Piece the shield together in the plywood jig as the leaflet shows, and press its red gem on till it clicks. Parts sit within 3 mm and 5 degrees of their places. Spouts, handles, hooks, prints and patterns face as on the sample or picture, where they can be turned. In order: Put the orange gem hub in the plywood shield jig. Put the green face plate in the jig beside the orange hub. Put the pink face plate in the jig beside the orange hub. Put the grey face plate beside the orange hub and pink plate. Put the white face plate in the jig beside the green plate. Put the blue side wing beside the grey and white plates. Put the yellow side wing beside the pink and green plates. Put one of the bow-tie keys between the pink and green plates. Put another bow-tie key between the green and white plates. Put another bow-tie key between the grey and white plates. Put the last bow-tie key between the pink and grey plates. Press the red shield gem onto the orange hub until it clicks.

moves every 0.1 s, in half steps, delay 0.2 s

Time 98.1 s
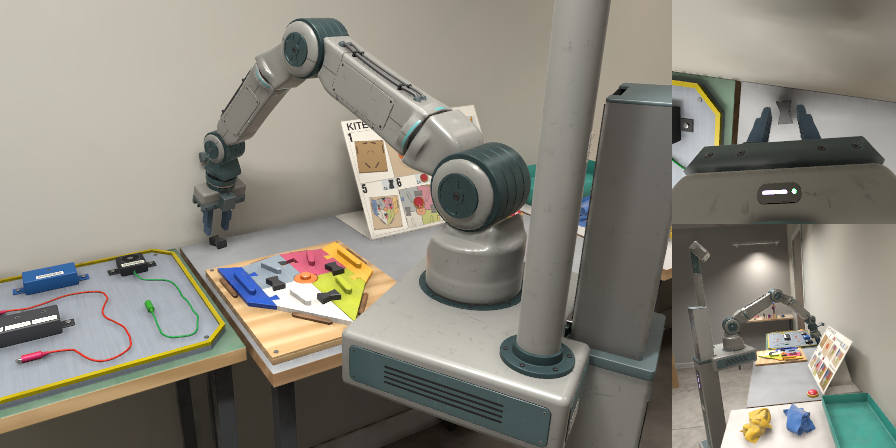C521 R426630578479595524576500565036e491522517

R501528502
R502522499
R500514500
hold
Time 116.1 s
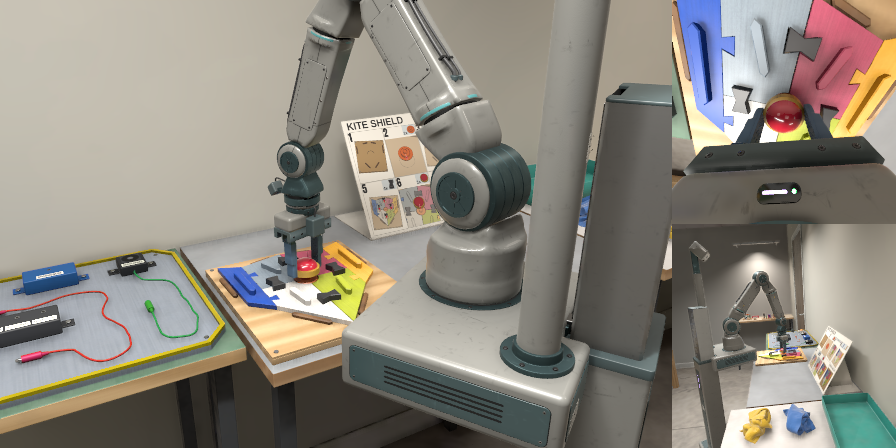C521 R482629520500600499569501573056e512490502

R501510502
R500514500
R500514500
R500516500
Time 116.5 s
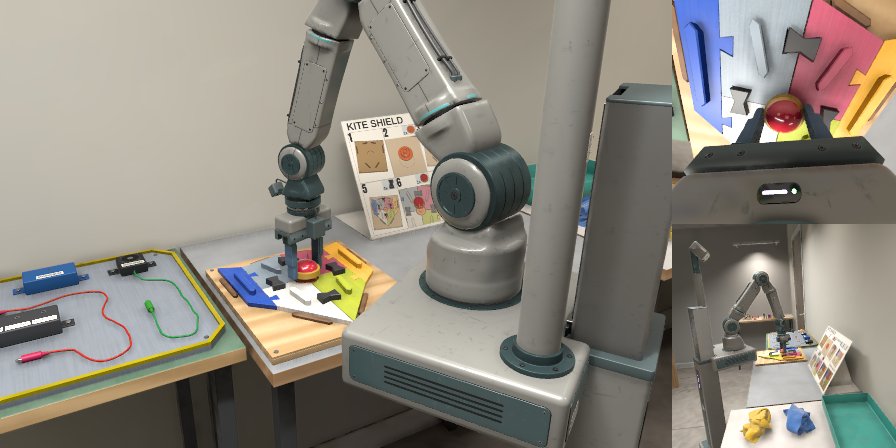C521 R482631520499600500569500573056e511491502

R500518500
R498518501
R500522500
R500530500
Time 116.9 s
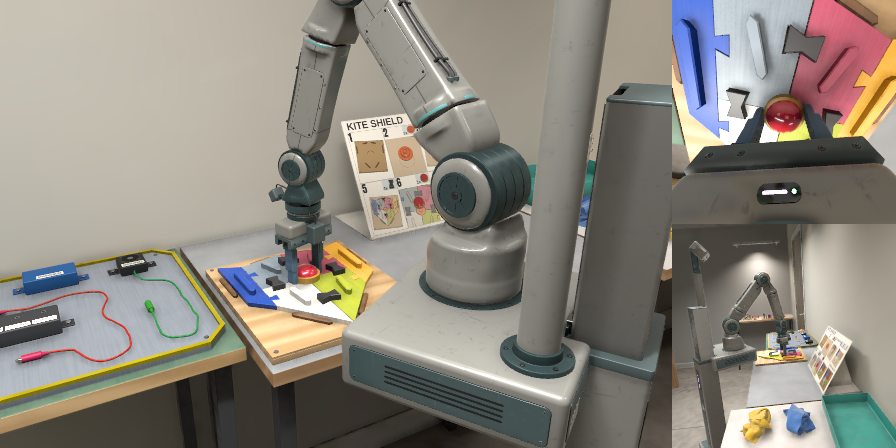C521 R482633520500600500569500573056e509493503

R500536500
R500538500
hold
R500526500
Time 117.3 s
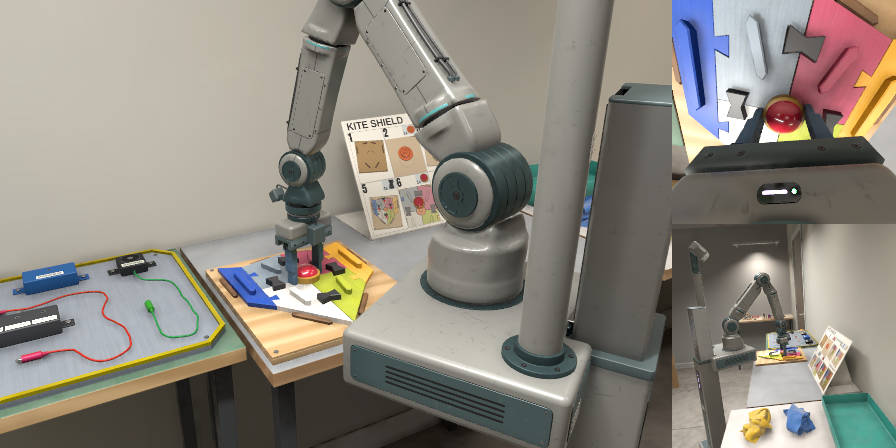C521 R482633520499600501569500572056e508493503

R497502503
R497502503500500500500
hold
hold
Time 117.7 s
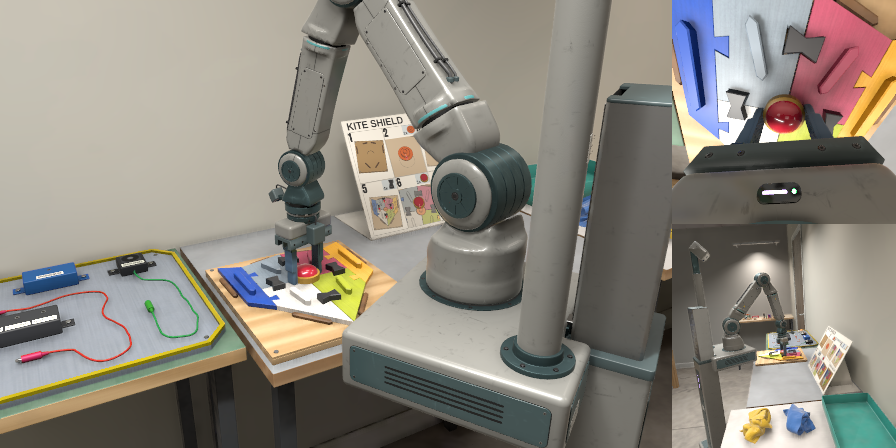C521 R482633521500600500569500573056e509493503

hold
hold
R498500501
R498498501
R498496501
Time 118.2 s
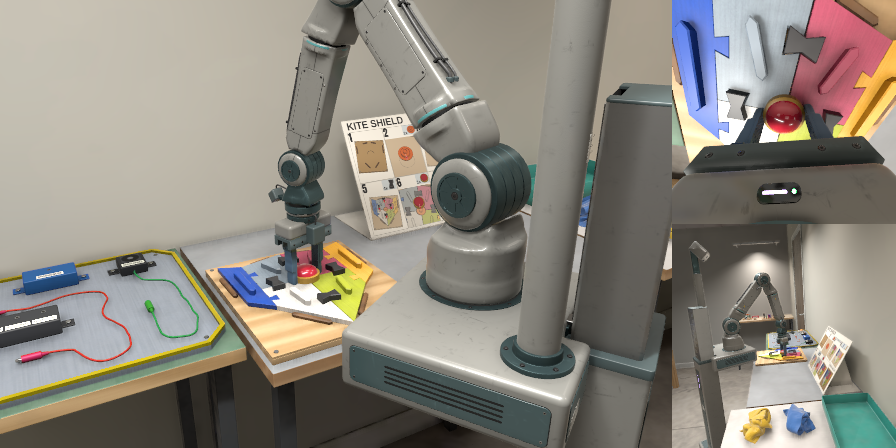C521 R482633521499600500569500572056e509493503

hold
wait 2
R498496501
R498494501
hold
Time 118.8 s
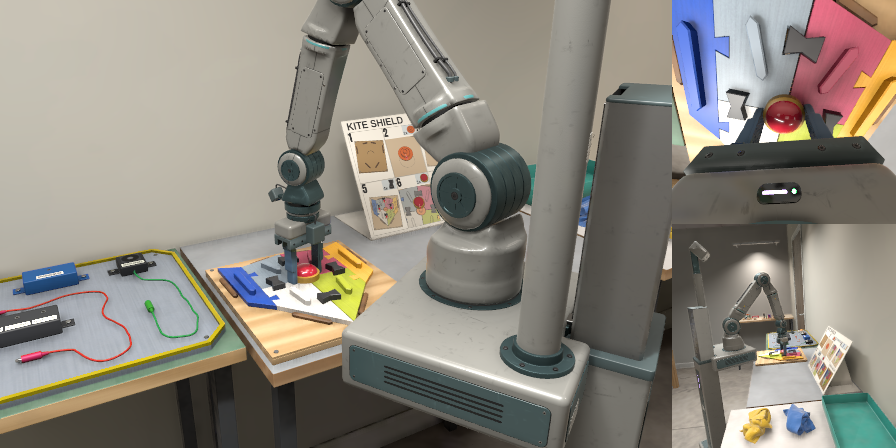C521 R482633520500600500569500572056e509493503

hold
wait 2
R500502500
R500504500500500500511
hold
